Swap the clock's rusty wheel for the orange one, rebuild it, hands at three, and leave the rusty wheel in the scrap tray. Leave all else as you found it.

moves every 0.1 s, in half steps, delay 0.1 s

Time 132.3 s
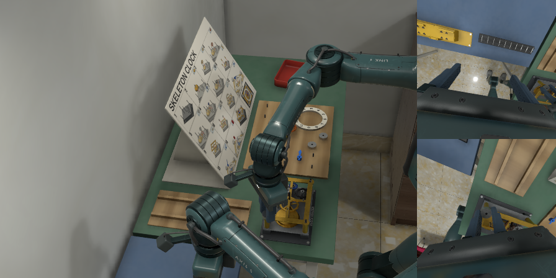C542 R518765472500600500441500581022e556704537 L489742411501600501521499598110e543696360

R499500502500474500500
R500500500500496500500
hold
R500500500500504500510
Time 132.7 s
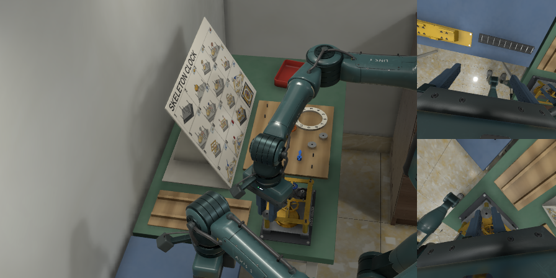C542 R518765473500600500425500566022e556704537 L489742411501600501521499598110e543696360

R500500500500532500507
R500500500500564500500
R500500500500592500500
R500500500500610500500
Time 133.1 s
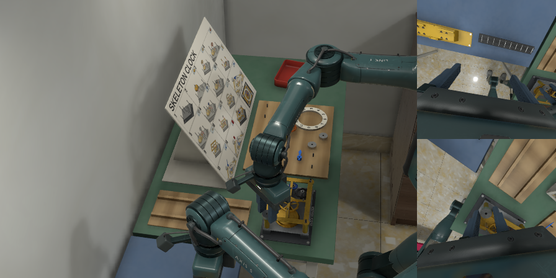C542 R518765473500600500459500591029e556704538 L489742411501600501521499598110e543696360

R500500500502620501500e500492500
R500500500502622501500
R500500500500622500500
R500502500500622500500
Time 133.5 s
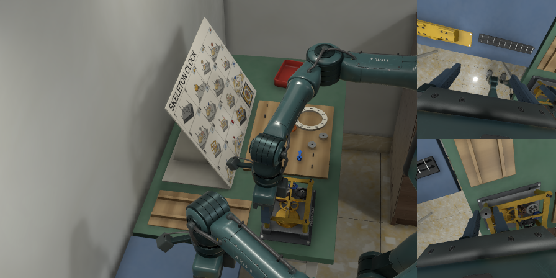C542 R518765473500600500534500594029e556703537 L489742411501600501521499598110e543696360

R500500500502622501500
R500500500502622501500
R500500500499622502500
R500500500499622502500
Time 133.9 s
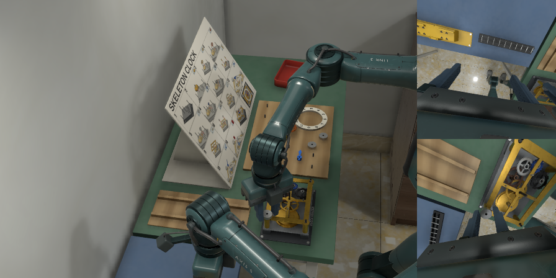C542 R518765473500600500598500521029e556703537 L489742411501600501521499598110e543696360

R500500500500622500500
R500500500502622501500
R500500500502622501500
R500500500500622500500e500492500 Le500502500
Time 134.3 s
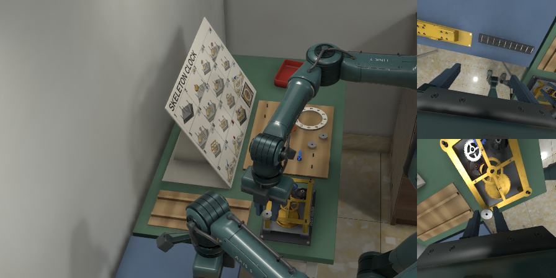C542 R518765473500600500577500437029e556703537 L489742411501600501521499598110e543696360

R500500500500622500500
R500500500500622500500
R500500500502622501500
R500500500502624501500
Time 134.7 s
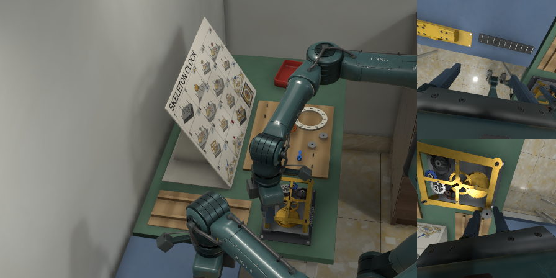C542 R518765473500600500499500400029e556702537 L489742411501600501521499598110e543697360

R500500500500622500500
R500500500500622500500
R500500500500622500500
R500500500502622501500
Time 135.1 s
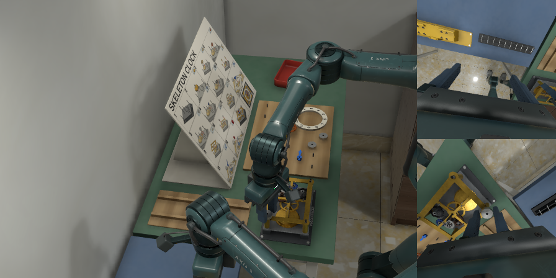C542 R518765473500600500428500430029e556702537 L489742411501600501521499598110e543697360

R500500500502622501500
R500500500502614501500
R500500500500572500500
R500500500500526500500
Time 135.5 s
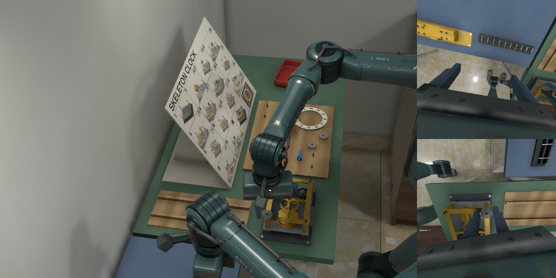C542 R518765473500600500400500509029e556701537 L489742411501600501521499598110e543697360

R500500500500504500500
hold
R500500500500494500471
R500500500500460500500
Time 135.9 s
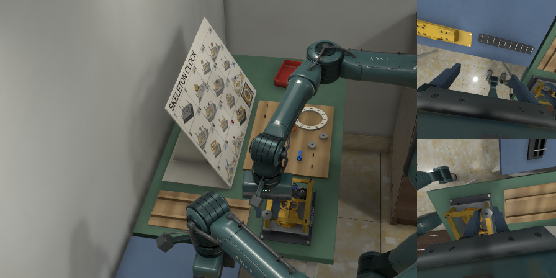C542 R518765473500600500400500510025e556701537 L489742411501600501521499598110e543697360

R500500500500422500500
R500500500498396499500
R502500501498384499500
R502500501500380500500
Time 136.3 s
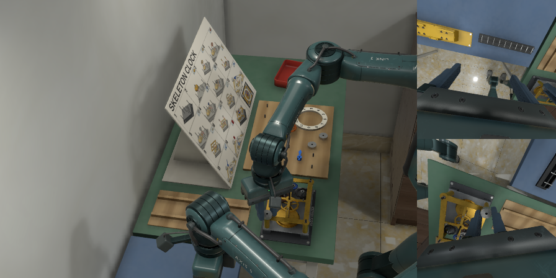C542 R517765473500600500411500454022e556702537 L489742411501600501521499598110e543697360

R502500501500378500500
R502500501501378498500
R502500501501376498500
R503500502501376498500
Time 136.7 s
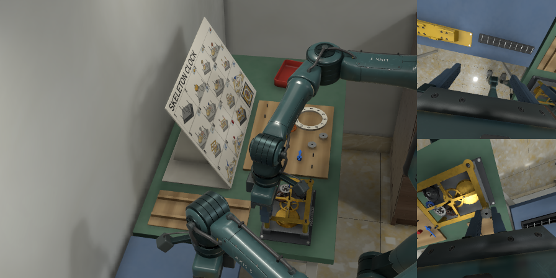C542 R517765472500600500481500402022e556702537 L489742411501600501521499598110e543697360

R503500502501378498500
R503500502501378498500
R503500502501378498500
R502500504501378498500
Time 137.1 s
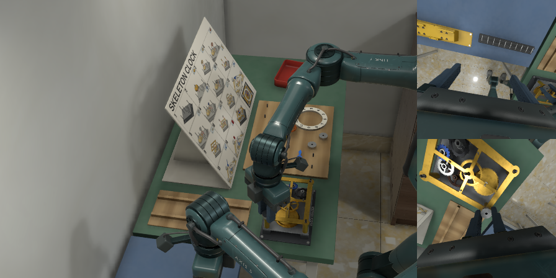C542 R517765472499600500573500432022e556703537 L489742411501600501521499598110e543697360

R502500504501378498500
R502500504501378498500
R502500504501378498500
R501500506501378498500
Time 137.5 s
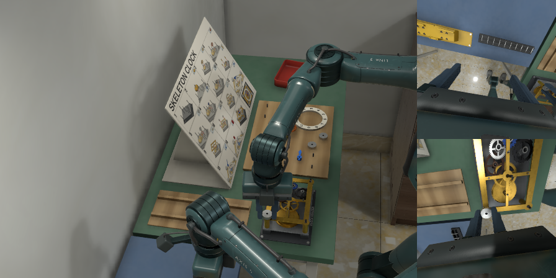C542 R518765472499600499599501515022e556704537 L489742411501600501521499598110e543697360

R501500506501378498500
R500500504501378498500
R500500504501378498500
R500500504501378498500
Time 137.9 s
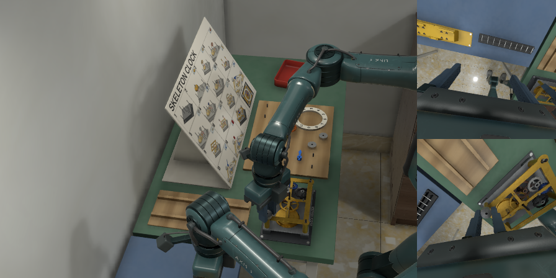C542 R518765472500600499550501587022e556704538 L489742411501600501521499598110e543697360

R500500504502378501500
R498498503502378501500
R499496502500378500500
R499496502500378500500
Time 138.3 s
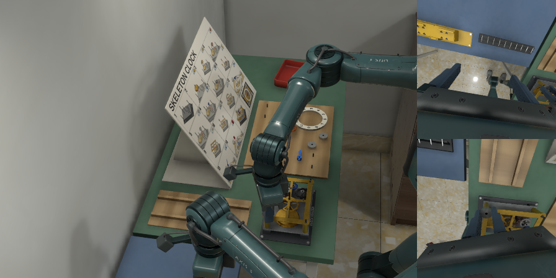C542 R518765472500600500474500597022e556704538 L489742411501600501521499598110e543697360

R499494502500386500500
R500496500500428500500
hold
R500500500
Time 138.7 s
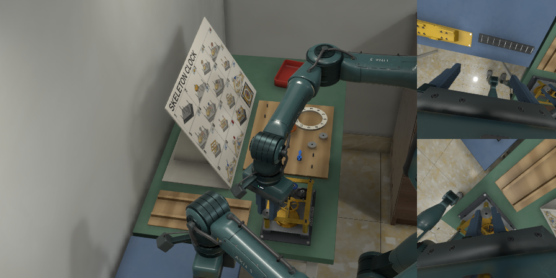C542 R518764473500600499421500561022e556704538 L489742411501600501521499598110e543697360

hold
R500498500
R500480500
R500460504500504500500
R499462535502530501500
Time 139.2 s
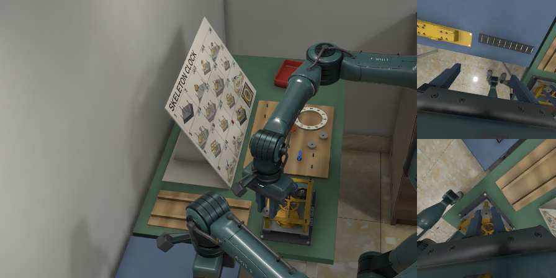C542 R518760473500600500421500562022e556702538 L489742411501600501521499598110e543697360

R498474567500560500500e519478552
R496492589500584500500
R496506597501596498500
R497512602501602498500
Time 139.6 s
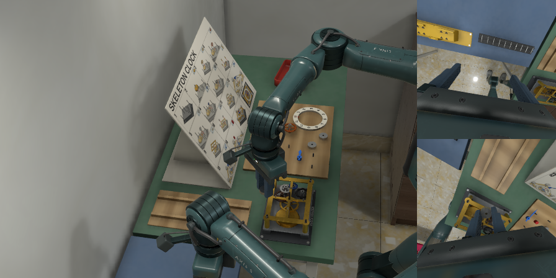C542 R517757487499600500458500591022e559699547 L489742411501600501521499598110e543697360

R498514605500604500500
R499514608500606500500
R498514609502604501500
R498514609503604499500
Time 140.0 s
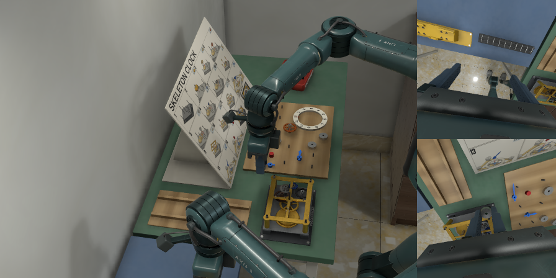C542 R516760510500600500533500594022e568700562 L489742411501600501521499598110e543697360

R497516607500604500500
R497524607500604500500e542506543
R497536599502604501500e534510536
R498554574502604501500e522516521
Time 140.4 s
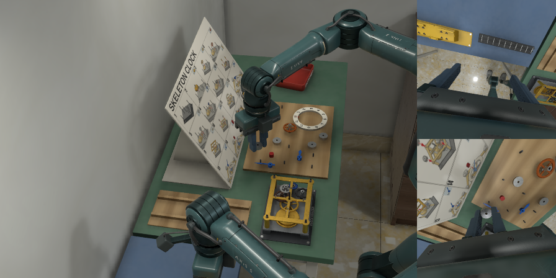C542 R515765533500600500589500545022e577702573 L489742411501600501521499598110e543696360

R498570548502602501500
R499560525500584500500
R500542507500562500500
R500520500500536500500
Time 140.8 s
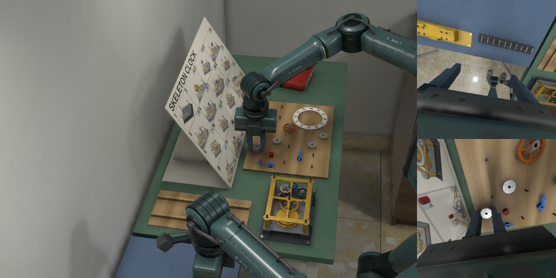C542 R514778542500600500597500475022e580708576 L489742411501600501521499598110e543697360

hold
hold
R500504500
hold
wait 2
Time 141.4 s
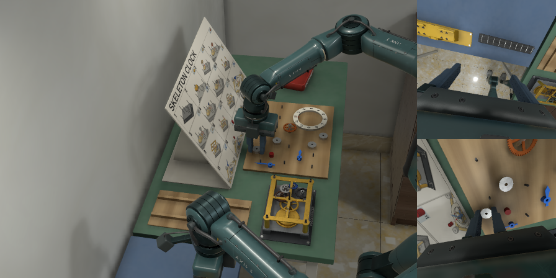C542 R514779542500600500595500470022e580708575 L489742411501600501521499598110e543697360

R500502500500500500510
R500502500500500500508
hold
hold
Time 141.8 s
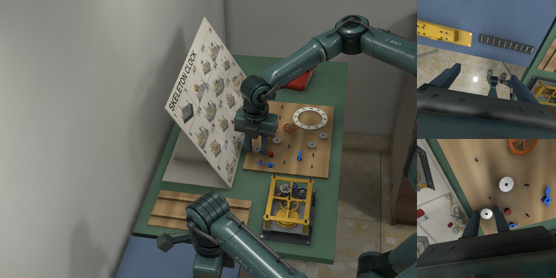C542 R514779542500600500595500469030e580708576 L489742411501600501521499598110e543697360

R501494498
R499472497
R502450489500496500487
R512440465500476500500
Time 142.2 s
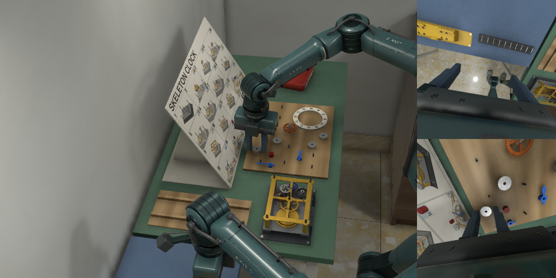C542 R514775542500600500595500470026e580707576 L489742411501600501521499598110e543697360

R526446436500450500500
R534458415500430500500
R538468406500420500500
R539472399500414500500
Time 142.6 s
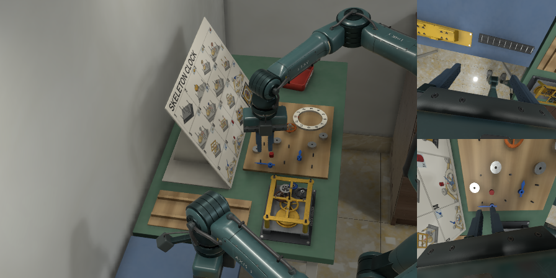C542 R522764525499600500599501517017e579702574 L489742411501600501521499598110e543697360

R539472399501414498500
R537472398499414497500e464482463
R537474398498414499500e463478458
R539476404498414499500e464482456
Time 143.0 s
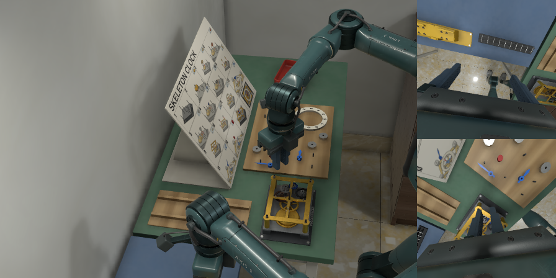C542 R530758503500600500569500573017e571698566 L489742411501600501521499598110e543697360

R535482413500418500500e465492454
R528502425500432500500
R525524438498448499500
R515536465498472499500
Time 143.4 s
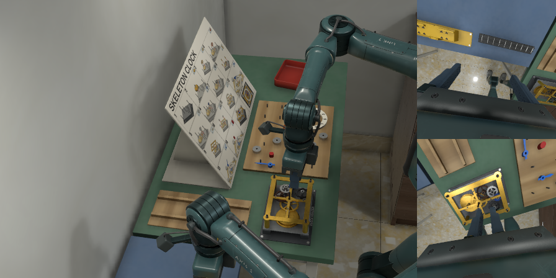C542 R537757488500600500528500596017e566697559 L489742411501600501521499598110e543697360

R505538489500490500500
R500526500
hold
hold
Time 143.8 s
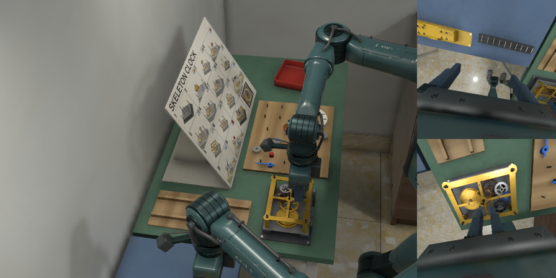C542 R538763485500600500519500598017e564701556 L489742411501600501521499598110e543697360

hold
R500512500
R501522498
R501522498
R498514499
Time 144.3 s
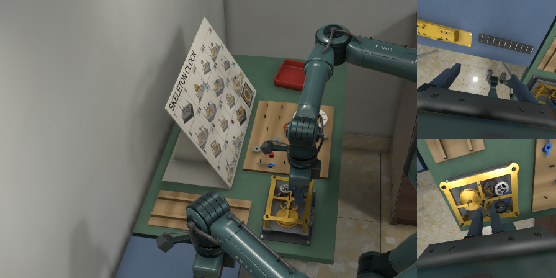C542 R538766485500600500520500598017e563702556 L489742411501600501521499598110e543697360

R500508500
hold
hold
R500500500500500500483
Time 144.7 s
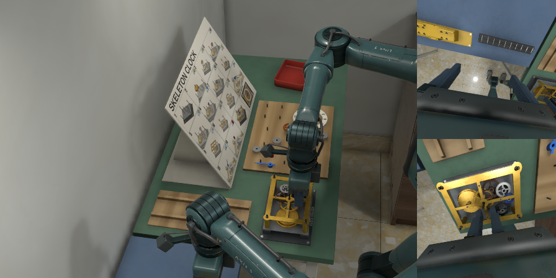C542 R538768485500600500520500598017e563703556 L489742411501600501521499598110e543697360

hold
hold
hold
hold
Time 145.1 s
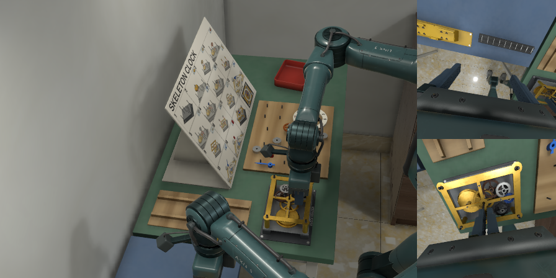C542 R538768485500600500520500598005e563703556 L489742411501600501521499598110e543697360

hold
R500478500
R500454500
R500436500
R490434501
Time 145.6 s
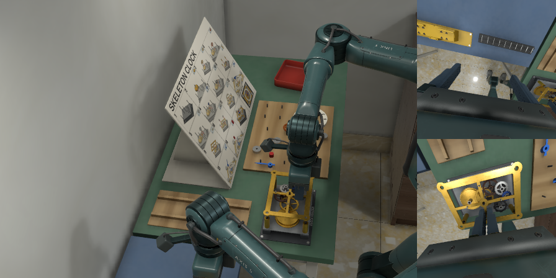C542 R538760485500600500520500598005e564699556 L489742411501600501521499598110e543697360

R447456502
R402484502
R383504502
R386510502
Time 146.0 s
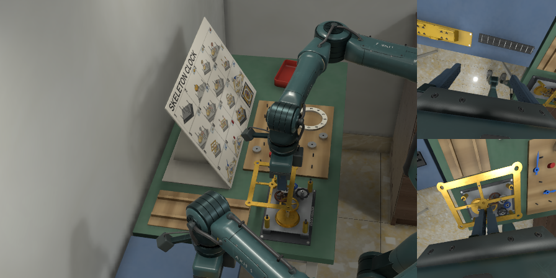C542 R524754485501600500520500598005e562697552 L489742411501600501521499598110e543697360

R393514502499500502500
R402520502
R423540502
R450562502
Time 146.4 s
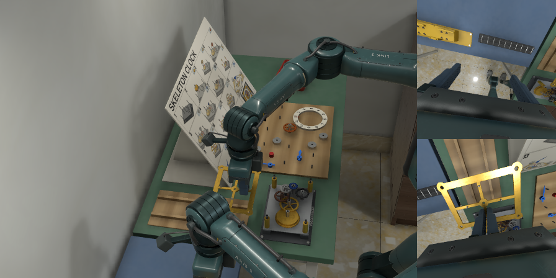C542 R501759485501600500520500598005e556702537 L489742411501600501521499598110e543697360

R476580501
R490584501
R498570499
R500546500
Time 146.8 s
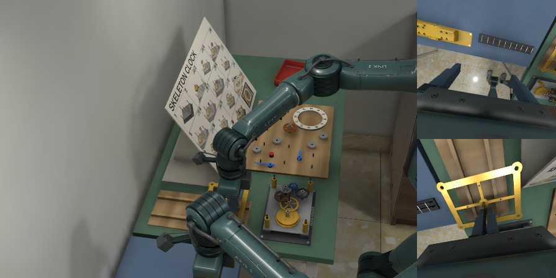C542 R498774485500600500520500598005e555708534 L489742411501600501521499598110e543697360

R500522500
hold
hold
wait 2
R500502500500500500512
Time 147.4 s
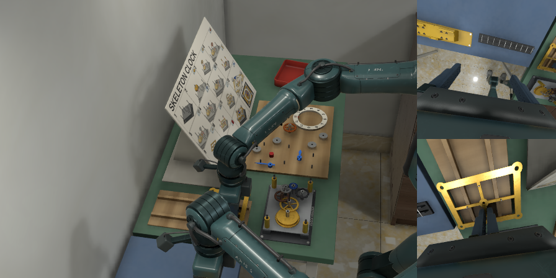C542 R498778485500600500520500598005e555711533 L489742411501600501521499598110e543697360

hold
R500500500
hold
R500494500
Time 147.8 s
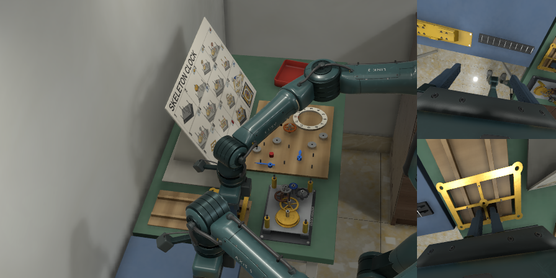C542 R498778485500600500520500598017e555712533 L489742411501600501521499598110e543697360

R500478500
R504458500
R524440508500492500500
R547434515500484500497
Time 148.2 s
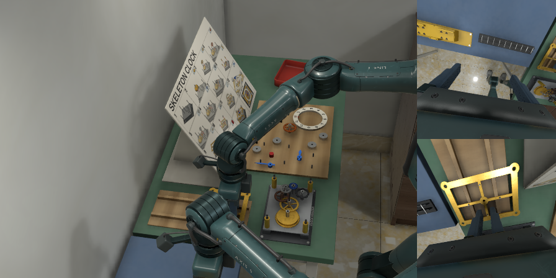C542 R499772485500600500519500598017e556707536 L489742411501600501521499598110e543697360

R568442524500478500500
R582458528501474498500
R590472530501474498500e536474574
R592480529499474497500
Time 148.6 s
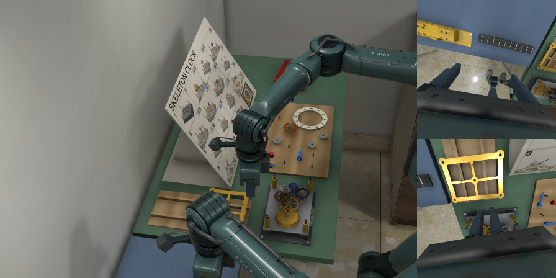C542 R511762490499600500505500600014e559702548 L489742411501600501521499598110e543697360

R586484528499472497500
R578492525501472498500
R566512522501478498500
R552530518499484497500
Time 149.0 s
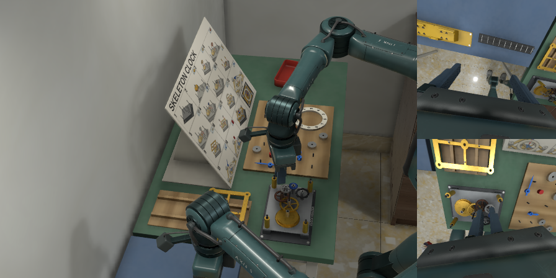C542 R529758496499600500485500599014e567699561 L489742411501600501521499598110e543697360

R530538509
R510534504500496500500
R501522498
R500508500
